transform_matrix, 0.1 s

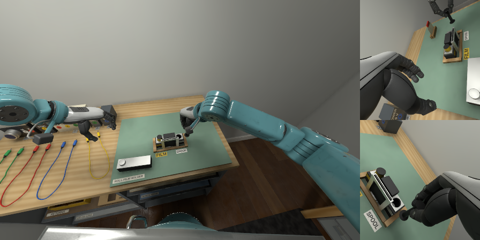R 468 -20 142, 0 0 -100, 85 53 0, 4, tips 15 35 124, 22 55 125, 4 53 124. L 396 294 195, 0 0 -100, -81 58 0, 54, tips 15 -12 124, 21 -81 126, 4 -81 126. Base. Head 2 48. Camera 135 2 556, 67 2 -74, 3 -100 0
right matrix: -0.528 0.849 -0.002 0.468 0.849 0.528 0.002 -0.020 0.003 -0.001 -1.000 0.142; gripper: 0.004; thumb: 0.015 0.035 0.124; index: 0.022 0.055 0.125; middle: 0.004 0.053 0.124
left matrix: -0.583 -0.813 -0.002 0.396 -0.813 0.583 0.004 0.294 -0.002 0.004 -1.000 0.195; gripper: 0.054; thumb: 0.015 -0.012 0.124; index: 0.021 -0.081 0.126; middle: 0.004 -0.081 0.126
base: 0.000 0.000 0.000
head: 0.027 0.832

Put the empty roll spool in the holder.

right matrix: -0.430 0.903 0.001 0.477 0.903 0.430 0.000 0.011 0.000 0.001 -1.000 0.149; gripper: 0.000; thumb: 0.017 0.046 0.121; index: 0.021 0.047 0.122; middle: 0.004 0.052 0.124
left matrix: -0.583 -0.813 -0.002 0.396 -0.813 0.583 0.003 0.294 -0.001 0.003 -1.000 0.195; thumb: 0.015 -0.013 0.124
head: 0.030 0.832
